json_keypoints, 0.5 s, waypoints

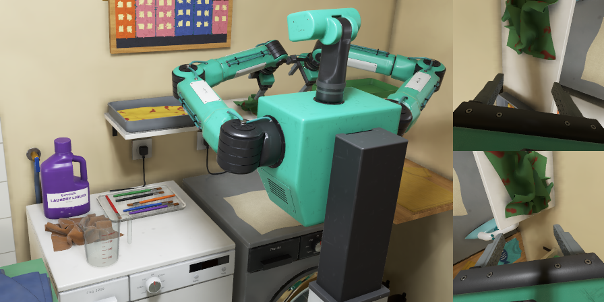R 680 -362 450, 66 2 -75, 75 0 66, 85. L 681 -171 452, 66 -8 -75, -74 11 -66, 84. Base. Camera -997 898 991, 80 -46 -38, -48 -88 5
{"right": {"points": [600.5, -364.3, 539.8, 641.1, -362.6, 415.3, 719.3, -362.1, 485.0]}, "left": {"points": [601.9, -162.1, 541.3, 642.7, -165.4, 417.0, 719.6, -177.1, 486.2]}, "base": [0.0, 0.0, 0.000]}

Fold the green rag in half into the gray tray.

{"right": {"points": [597.6, -385.8, 536.4, 639.7, -384.0, 412.4, 717.1, -383.6, 482.9]}, "left": {"points": [596.5, -182.9, 536.9, 639.0, -187.2, 413.3, 714.9, -199.2, 483.7]}, "base": [0.0, -0.1, 0.000]}
